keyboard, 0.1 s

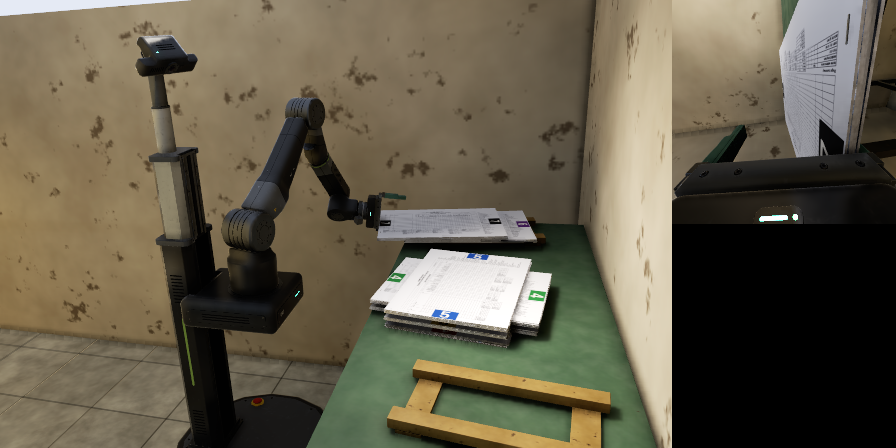R 192 638 1924, 99 11 -12, -11 99 1, 110. Base. Camera 1562, -2 33 95, 100 6 0

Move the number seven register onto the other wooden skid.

> x40
